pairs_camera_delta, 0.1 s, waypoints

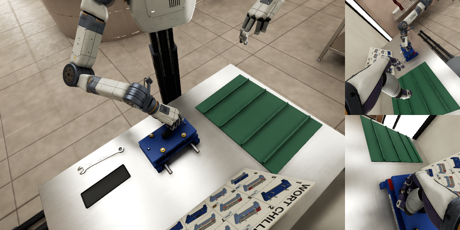R -3 38 787, 10 57 82, 98 6 -16, 4, tips 18 33 105, 18 61 108, 7 44 70, -10 40 62, -21 40 56. L 285 -288 652, 10 57 81, 77 -56 29, 70, tips 15 -5 125, 24 -89 125, 6 -89 125, -10 -40 66, -22 -40 59. Base. Camera 745, -10 -57 -82

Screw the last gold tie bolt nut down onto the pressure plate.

R: position x=-3 y=-1 z=+1 rotation rx=+5.2 ry=+30.0 rz=+42.5 grip=-4 thumb thumb_x=+0 thumb_y=+6 thumb_z=-3 index index_x=+2 index_y=-9 index_z=-4 middle middle_x=+0 middle_y=+0 middle_z=-6 ring ring_x=+0 ring_y=+1 ring_z=-5 little little_x=+0 little_y=+1 little_z=-3 | L: position x=+0 y=+0 z=+0 rotation rx=+0.1 ry=+0.3 rz=-0.2 grip=+1 thumb thumb_x=+0 thumb_y=+0 thumb_z=+0 index index_x=+0 index_y=+0 index_z=+0 middle middle_x=+0 middle_y=-1 middle_z=+0 little little_x=+0 little_y=+0 little_z=+0 | base forward=+0 left=+0 turn_left=+0.0
